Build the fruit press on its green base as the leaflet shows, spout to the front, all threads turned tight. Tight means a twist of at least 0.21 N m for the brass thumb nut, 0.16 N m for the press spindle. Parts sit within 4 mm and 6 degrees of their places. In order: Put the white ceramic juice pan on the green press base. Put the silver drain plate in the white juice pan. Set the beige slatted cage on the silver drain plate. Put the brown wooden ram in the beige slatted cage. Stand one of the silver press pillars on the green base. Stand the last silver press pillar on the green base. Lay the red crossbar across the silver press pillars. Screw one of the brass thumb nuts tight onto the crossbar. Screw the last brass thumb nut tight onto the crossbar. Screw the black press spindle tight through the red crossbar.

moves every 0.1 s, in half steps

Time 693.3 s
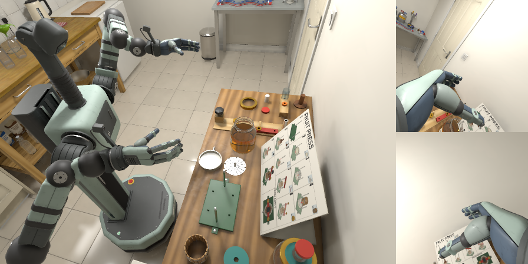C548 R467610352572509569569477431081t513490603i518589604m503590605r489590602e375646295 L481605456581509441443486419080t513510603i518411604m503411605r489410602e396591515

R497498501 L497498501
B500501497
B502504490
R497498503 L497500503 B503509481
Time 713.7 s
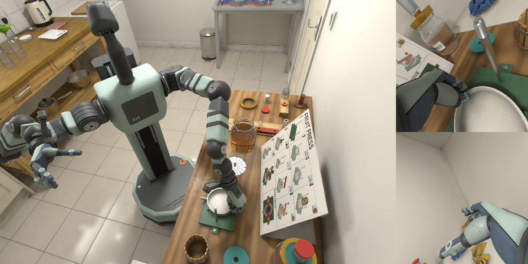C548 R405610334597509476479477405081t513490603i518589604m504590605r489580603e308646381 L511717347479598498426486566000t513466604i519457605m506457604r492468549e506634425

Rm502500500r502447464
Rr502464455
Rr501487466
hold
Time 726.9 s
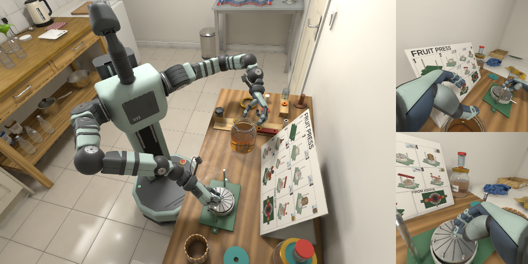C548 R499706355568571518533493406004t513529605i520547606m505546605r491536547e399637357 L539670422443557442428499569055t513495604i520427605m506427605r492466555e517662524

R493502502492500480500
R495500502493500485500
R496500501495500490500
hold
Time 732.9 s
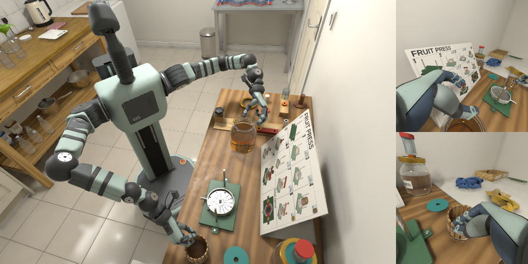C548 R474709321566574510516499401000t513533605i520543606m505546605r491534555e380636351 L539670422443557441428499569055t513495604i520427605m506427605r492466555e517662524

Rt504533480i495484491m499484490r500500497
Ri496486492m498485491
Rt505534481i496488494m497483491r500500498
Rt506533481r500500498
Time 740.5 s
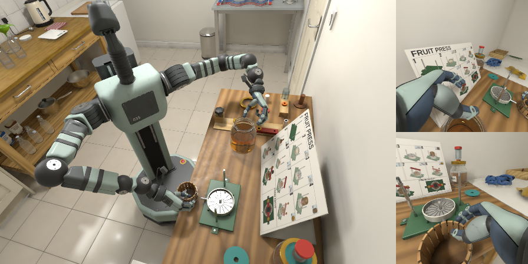C548 R470712357564567538551501414017t513525605i520554605m505555605r491534556e369640350 L539670422443557442428499569055t513495604i520427605m506427605r492466555e517662524

hold
Rt500503500m500498500
Rt500506500i500496501m500495500
Rt500506500m500495500
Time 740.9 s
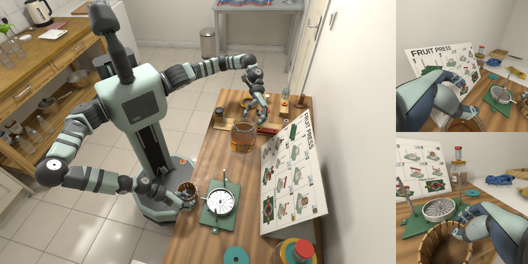C548 R470712357564567538551501414014t513527605i520554605m505553605r491534556e370640350 L539670422443557442428499569055t513495604i520427605m506427605r492466555e517662524

Rt500506500i500495500m500495500
Rt500506500i500494500m500494500
Rt500506500i500493500m500494500
Rt500505500i500494500m500494500
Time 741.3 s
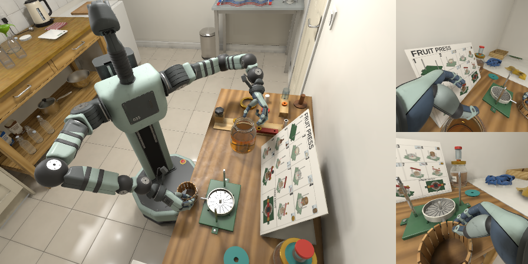C548 R470712357564567538551501414002t513533605i520547606m505547606r491534556e369640350 L539670422443557442428499569055t513495604i520427605m506427605r492466555e517662524

Rt500507497i499496498m500496498
Rt502520491i498491496m499492495r500500498
Rt504531483i496487493m498487491
Rt505533480i496485492m498485490r500500497
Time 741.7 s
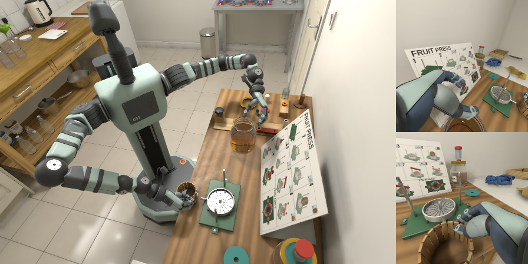C548 R470712357564567538551501414000t513535605i519545605m508546605r491534554e369640350 L539670422443557442428499569055t513495604i520427605m506427605r492466555e517662524

Rt504532481i497484492m497484490
Rm496484491r500500498
Rr500500498
Rr500500498
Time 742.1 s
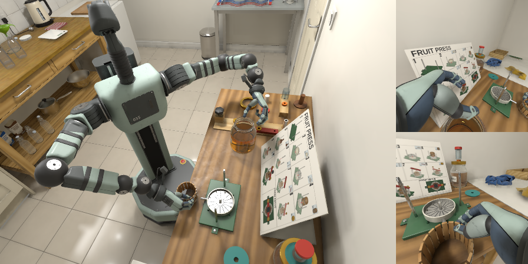C548 R470712357564567538551501414000t512535604i516546605m505546605r492534552e370640350 L539670422443557442428499569055t513495604i520427605m506427605r492466555e517662524

hold
Ri500483492r500500498
hold
R496502501
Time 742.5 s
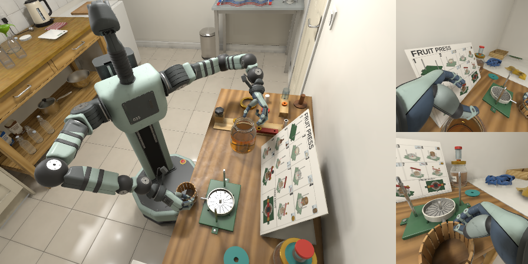C548 R470712357564567538551501414000t512535604i522545605m505546605r492534549e369640350 L539670422443557442428499569055t513495604i520427605m506427605r492466555e517662524

Ri496486494r500501498
hold
hold
Rr500497501
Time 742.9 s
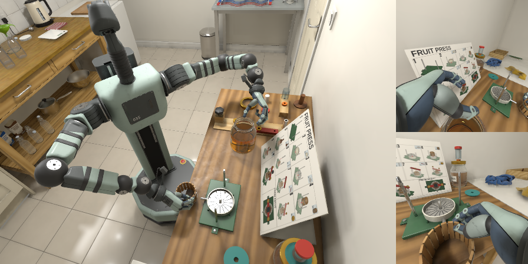C548 R470712357564567538551501414000t513535604i524544605m505546605r492535548e369640350 L539670422443557442428499569055t513495604i520427605m506427605r492466555e517662524

hold
hold
hold
hold
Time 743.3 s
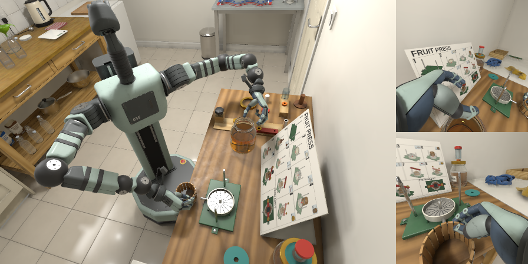C548 R470712357564567538551501414000t513535604i524544605m505546605r492532549e369640350 L539670422443557442428499569055t513495604i520427605m506427605r492466555e517662524

hold
hold
hold
hold
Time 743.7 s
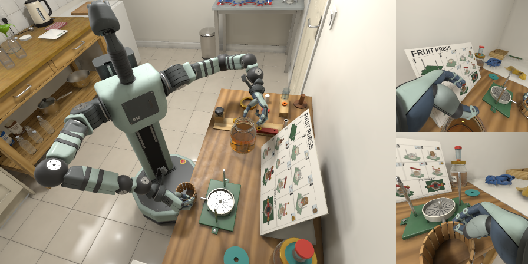C548 R470712357564567538551501414000t513535604i524544605m505546605r492532549e369640350 L539670422443557442428499569055t513495604i520427605m506427605r492466555e517662524

R497486501 Lt500495500i500504500m500503500
R499472502502500501500 Lt500491500i500507500m500507500
R504454506511500500500 Lt500488500i500510500m500510500
R506446513522500499500 Lt500490500i500510500m500511500
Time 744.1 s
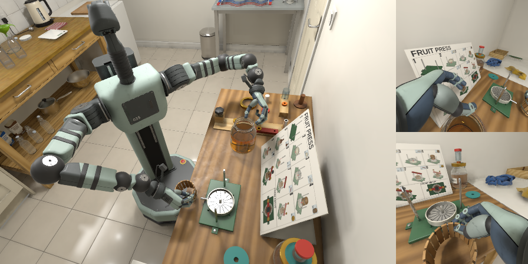C548 R471705357564565542550506414000t511535604i524543605m505547606r492532549e369636350 L539670422443557442428499569038t513486604i520435605m506435605r492466555e517662524

R509456516530500500500e497488503 Lt500493500i500504500m499503500r500500499
R512474519534500499500 L496498501t500502500r500501500
R512488519536500500500 L492496497497504497500t500500501i500502500m500502500r500501500
R512492519536498500500 L486496497494508494500t500496500i500503500r500500501
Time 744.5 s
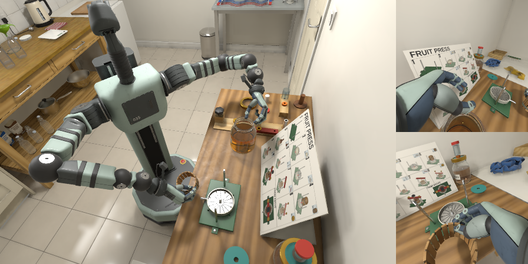C548 R474700362564552557550528418000t511535604i523543605m505547606r492532549e368635351 L538670421442557442429501571032t513483605i520439605m505438605r492467555e517662524

R514492520536498500500 L476494496491512490500t502482496i499509498m500509498r500499498
R512490519536500500500 L467490493486518487500t500499500i500501500m500501500r500499500
R512492521536500500500 L460490488483524483500
R512492521538500501500 L456490487481526481500
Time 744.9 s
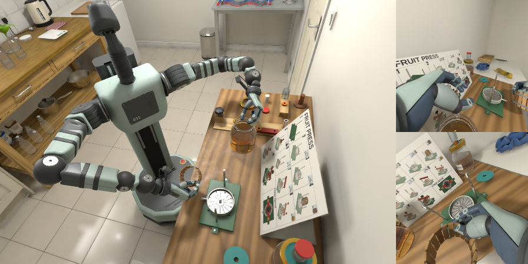C548 R477698367564534569550549429000t511535604i523543605m505547606r492532549e370637350 L531668419440557444441516579025t513479604i520441605m505441605r492466555e515664525

R512492519538500501500 L456488487479526480500
R512492519536500500500 L457488489479526482500t500501500
R512494521536500500500 L457490489479526482500
R513492524536500500500 L455490489479526480500
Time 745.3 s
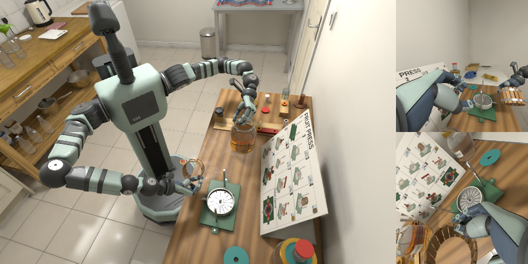C548 R481696371564514576550568446000t511535604i523543605m505547606r492532549e372641350 L522666417437557447462536585028t513481605i520441605m505440605r492466555e515666525

R514494522536500500500 L456488487481526481500
R514492522537500498500 L456488487481526483500
R512494521536500500500 L458488487479526482500
R511492523536500500500 L455488489479526480500
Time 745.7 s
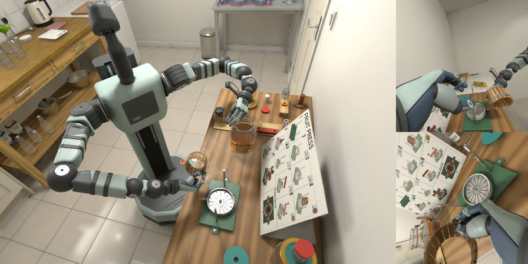C548 R484694375564495577550579464000t511535604i523543605m505547606r492532549e374647349 L514664414436559451482551584028t513481605i520441605m505440605r492466555e517664523

R511492523536500500500 L455488489481526481500
R513494524536500500500 L455488489481526483500
R514494522536500500500 L457490489481526483500
R511492523536500500500 L458490487479526480500
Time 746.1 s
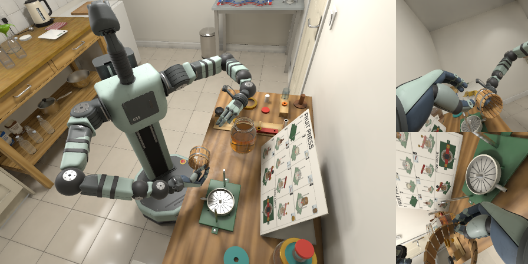C548 R488692381564472571550586490000t511535604i523543605m505547606r492532549e377655350 L504662411435561455509565575028t513481605i520441605m505440605r492466555e520659520

R511492523536502500500 L456488487479526480500
R513492524536502500500 L455488489481526483500
R512494525536500500500 L455488489481526483500
R512492525537500498500 L455490489481524481500
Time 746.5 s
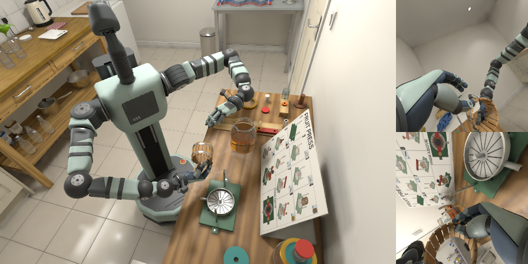C548 R491690385565456562550586510000t511535604i523543605m505547606r492532549e379663351 L496660409435563458530572562028t513481605i520441605m505440605r492466555e524651514

R513492524537500498500 L458492486481524483500
R510492525536500500500 L462494481482522485500
R509492522532500500500 L471502475488516487500
R509494518527500501500 L479508474493510491500
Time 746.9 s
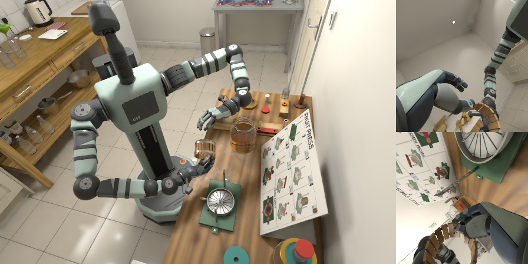C548 R494688390564439547550579535000t511535604i523543605m505547606r492532549e382672354 L488660404436566461549574546028t513481605i520441605m505440605r492466555e528641505

R505496515521500501500 L486508478495506496500
R504494512515500499500 L493506485
R501496509511500500500 L497504490498500499500
R500498506506500500500 L498502493
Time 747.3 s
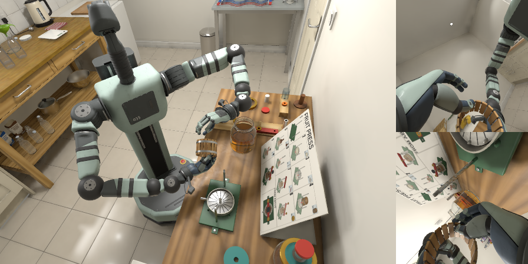C548 R495687392565435540550575543000t511535604i523543605m505547606r492532549e383676356 L487661400436566461550575544028t513481605i520441605m505440605r492466555e529638499

L497500497
R499498502503500499500 L496500499
hold
hold
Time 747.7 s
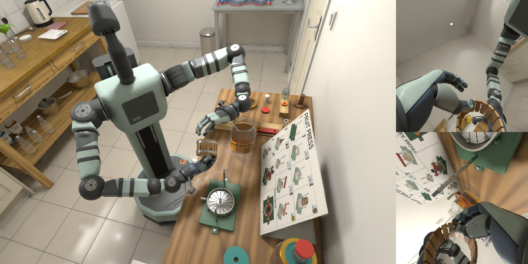C548 R496687392564434538550574544000t511535604i523543605m505547606r492532549e383677356 L487662400436566461550575543028t513481605i520441605m505440605r492466555e529637498

hold
hold
R497496503
hold
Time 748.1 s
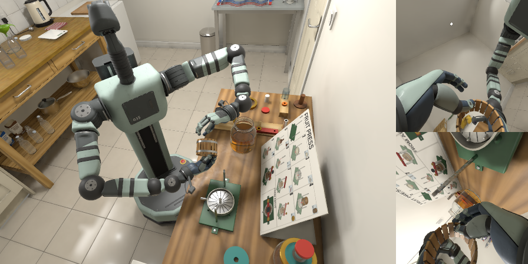C548 R496687392564434539550574544000t511535604i523543605m505547606r492532549e383677356 L487662400436566461550575544028t513481605i520441605m505440605r492466555e529637498

hold
hold
L502504501498508506500t500496500i500503500m500503500
L508508501499516510500i500501500m500501500
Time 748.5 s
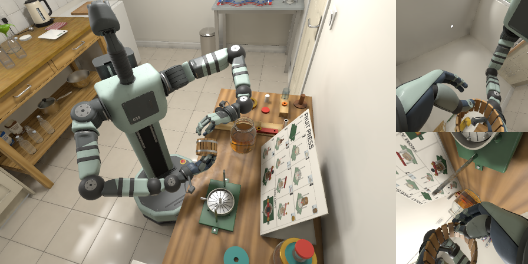C548 R496687393564434539550574544000t511535604i523543605m505547606r492532549e383677356 L487662400432564463550577541025t513479605i520442605m505441605r492466555e529637497

R498498499 L510510497499514510500t501486497i499507499m500506499r500500499
L503510492498508506500t500499500i500502500m500502500r500501500
L496510488499504502500t500495499i500503500m500503500
L493508483t499505501i501499500m500500501r500500501
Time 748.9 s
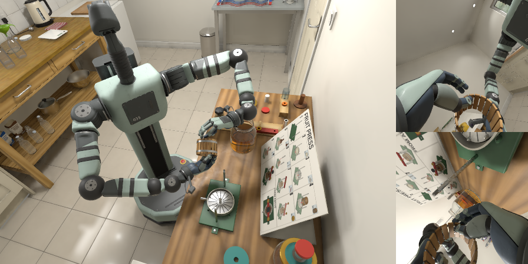C548 R496687392564434539550574544000t511535604i523543605m505547606r492532549e383677356 L488665398428561467549579538015t513473604i520445605m505445605r492467555e531638490

L495508483
L498506489t500504501i500499500
hold
L496498499
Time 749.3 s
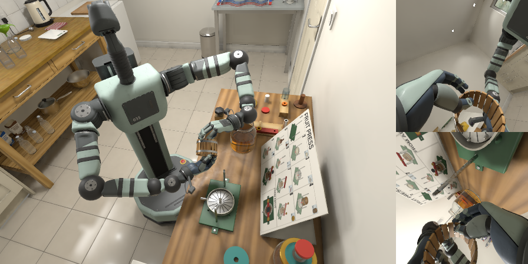C548 R496687392564434539550574544000t511535604i523543605m505547606r492532549e383677356 L488666395428561467549579538020t513477605i520444605m505444605r492466556e531638487

hold
hold
Lt500497500i500501500m500502500
Lt500494500i500504500m500505500
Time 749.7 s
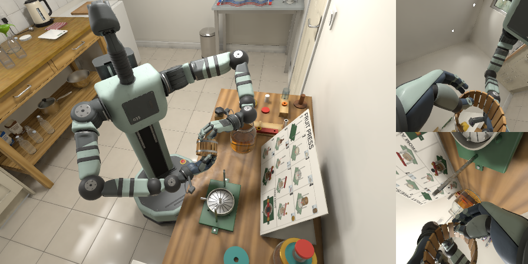C548 R496687392564434539550574544000t511535604i523543605m505547606r492532549e383677356 L488666395428561467549579538018t513476605i520445605m505445605r492466556e531638487

Lm500505500
Lt500495500i500504500m500506500
Lt500495500i500504500m500506500
Lt500495500i500504500m500506500
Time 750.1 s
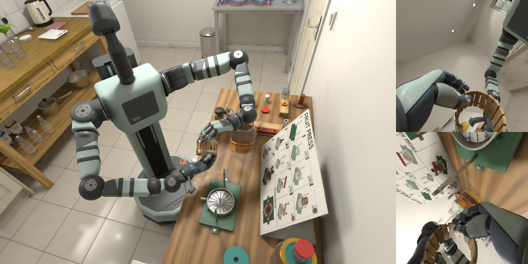C548 R496687392564434539550574544000t511535604i523543605m505547606r492532549e383677356 L488666395428561467549579538006t513470605i520450605m505452606r492466556e531638487

Lt500495500i500505500
Lt500495500i500505500m500500499
Lt500499500i500505500
Lt500492497i499503498m499506497r500500499
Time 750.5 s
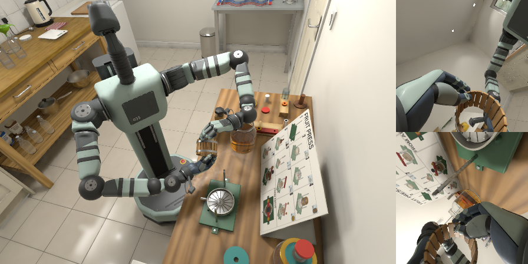C548 R496687392564434539550574544000t511535604i523543605m505547606r492532549e383677356 L488666395428561467549579538002t513467605i520453606m506452606r492466556e531638487

Lt502481492i498508496m499512495r500500497
Rr501500501 Lt503471484i497513493m499515492
Lt504470483i497514493m499515492
Rm499485492 Lr500500498
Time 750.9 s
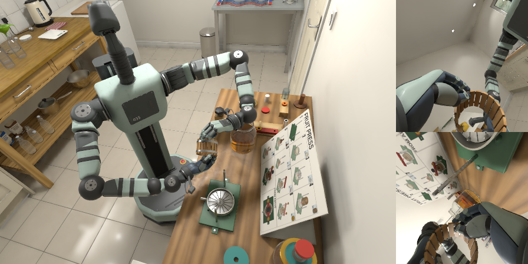C548 R496687392564434539550574544000t511536604i524543605m505547606r492532550e383677356 L488666395428561466549579538000t513465604i520454605m504454605r492466553e531638487

Lt504472484m500515492r500500498
Lr500500498
Lr500500498
Lr500502498
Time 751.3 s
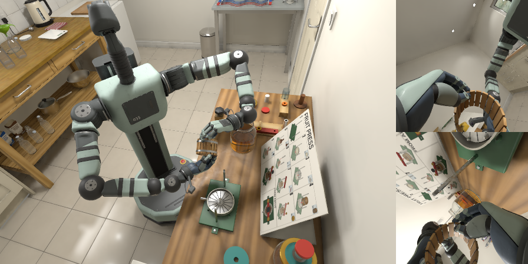C548 R496687392564434539550574544000t511536604i524543605m505548606r492532550e383677356 L488666395428561466549579538000t513465604i520454605m505455605r492466550e531638487

hold
L497498501500500500500
hold
hold
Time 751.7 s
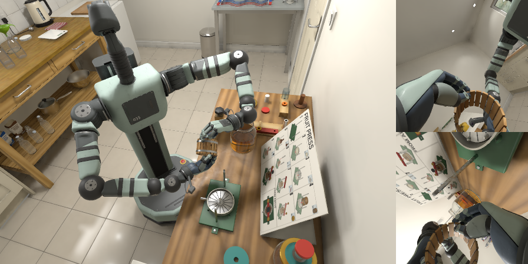C548 R496687392564434539550574544000t511536604i524543605m505548606r492532550e383677356 L488666395428560466549579538000t513465604i520454605m505455605r492468549e531638487

hold
hold
hold
hold
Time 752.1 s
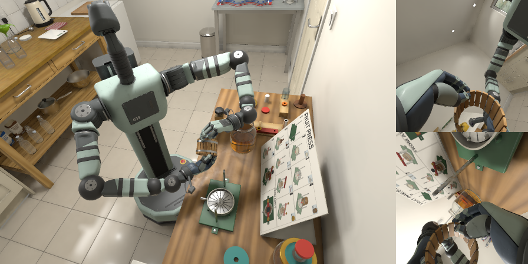C548 R496687392564434539550574544000t511536604i524543605m505548606r492532550e383677356 L488666395428560466549579538000t513465604i520454605m505455605r492468549e531638487

hold
R496500499t503517493i497494498m500492497
Rt501500500i500499500m500499500
R496500499t500499500i500501500m500501500
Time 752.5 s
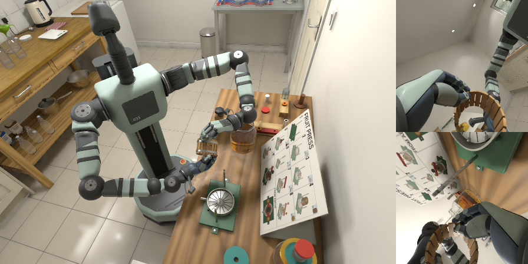C548 R496687392564434539550574544000t511534604i524544605m505549607r492532550e383677356 L488666395428560466549579538000t513465604i520454604m505455605r492468549e531638487

R496500499
Rt500500499i500501499m500501499
Ri500501499
R498500499t501496499i501506499m499504499
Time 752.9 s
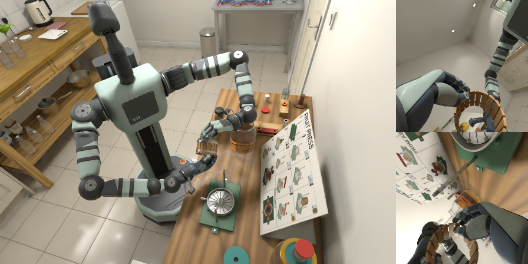C548 R496687392564434539550574544002t510533604i524545604m505550606r492532550e383677356 L488666395428560466549579538000t513465604i520454604m505455605r492468549e531638487

R497500497t502490500i499510500m499508499r500501503
R496504488t502488501i497512501m500509499r499501504
R493510477498500499500t501488501i498511501m500509500
R485512463489502500500i497507501m501505500r499501503
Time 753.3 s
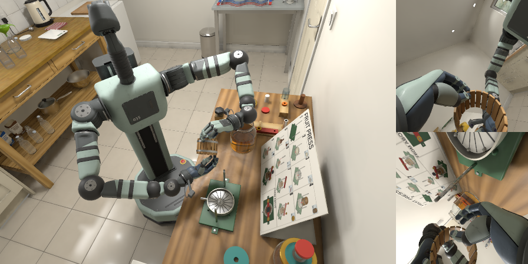C548 R495689388564434539550575543026t512521604i522558605m505561605r492533554e383677356 L488666395428561467549579538000t513465604i520454604m505455605r492468549e531638487

R475510455477502500500m500501500r500501502 L497498503
R468502457468502500500 L499492510
R468496465465502498500 L502486513504496501500
R468494470462502499500 L508486496511490504500
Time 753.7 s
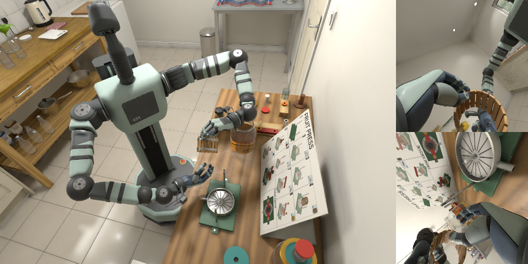C548 R489690380565445553551583523030t512518604i520561606m505561605r492534555e377669352 L489664397428561466547578541000t513465604i520454605m505455605r492468549e531638489

R467492472462502499500 L513490469519486507500
R468494470462502499500e470460489 L517494446525482509500
R466494469462502499500 L517498434528480510500
R466492471462502499500 L517498432528478510500
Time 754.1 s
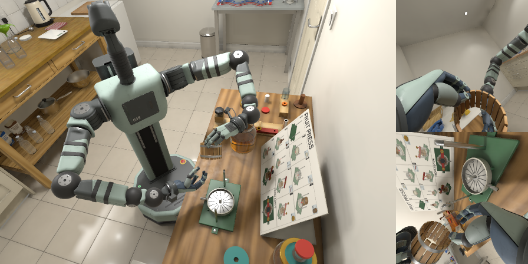C548 R482690373566463565551586497030t512518604i520561606m505561605r492534555e371660350 L493664384428562469535571561000t513465604i520454605m505455605r492468549e531636483

R467492472462502499500 L517496434526478509500
R467492472462502499500 L518496436526478509500
R467492472463502498500 L519498434528478510500
R469492472463502498500 L517498434529478508500
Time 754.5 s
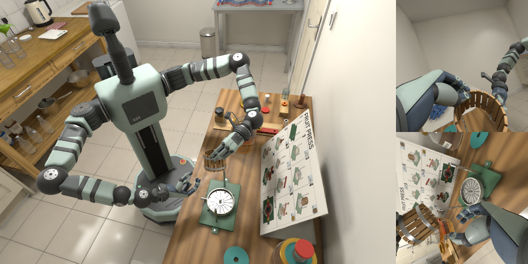C548 R475689367567482572552581472030t512518604i520561606m505561605r492534555e364650349 L498664370429563471519558579000t513465604i520454604m505455605r492468549e530633473

R469494474464502500500 L516502436527478507500
R467494474464502500500 L515512446526478509500
R467492474462504499500 L512526453526478509500
R469492474462504499500 L511538462526478509500
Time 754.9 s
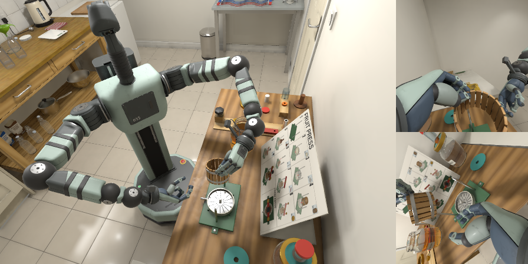C548 R469688361569503573551570449030t512518604i520561606m505561605r492534555e358643350 L501668358429565472502541591000t513465604i520454604m505455605r492468549e528631464

R469492474462502499500 L509546467526478509500
R469492474462502499500 L507554473528478510500
R469492474462502499500 L506560477528478510500
R469494474462502499500 L505562479529478508500
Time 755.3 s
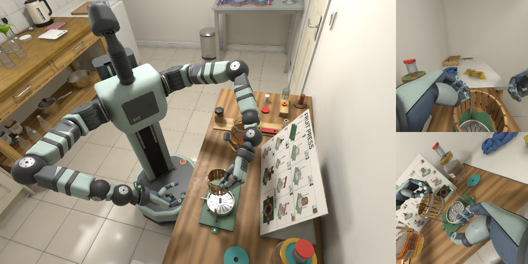C548 R462688354570523568550552431030t512518604i520561606m505561605r492534555e351638352 L503681351428565475484520597000t513465604i520454604m505455605r492468549e527633457

R469494474462502499500 L505564479527478507500
R468494476462502499500 L505562480525480509500
R468494476464502500500 L505558485521484507500
R470494477464504500500 L503548491515488505500
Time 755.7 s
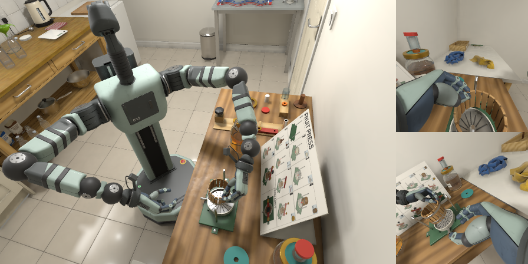C548 R455687348571541558549530418030t512518604i520561606m505561605r492534555e344635355 L504694347428565477470501595000t513465604i520454604m505455605r492468549e525636450

R470492477463502498500e471508509 L502536494509492503500
R471494479466502499500 L501526498e498520489
R474496483470502500500 L497516501502498501500e500518494
R481496487477502500500 L499510502
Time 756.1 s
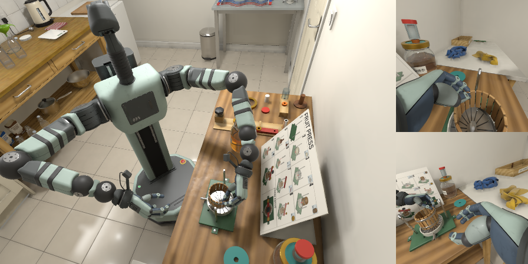C548 R450687343572553545548509413030t512518604i520561606m505561605r492534555e338636357 L504700346428565477467497594000t513465604i520454604m505455605r492468549e524640448

R486496491483502500500 L501504503
R491498495489500500500 L499502502
R494498498494500500500 L499502502
R496498499496500499500
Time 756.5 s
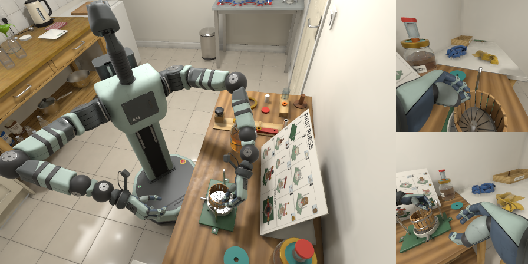C548 R448687341572557540547503412030t512518604i520561606m505561605r492534555e336636358 L504701346428565477467497594000t513465604i520454604m505455605r492468549e524640447

hold
R497498501498500499500
hold
hold
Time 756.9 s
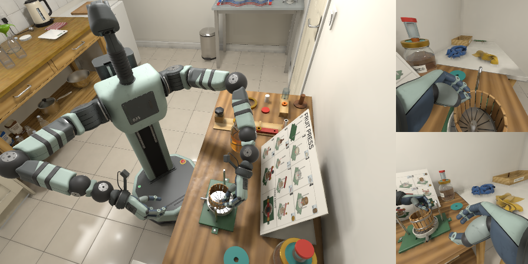C548 R448687341572557540548501412030t512518604i520561606m505561605r492534555e335637358 L504701346428565477467497594000t513465604i520454604m505455605r492468549e524640447

hold
hold
hold
R503498503 L502498505
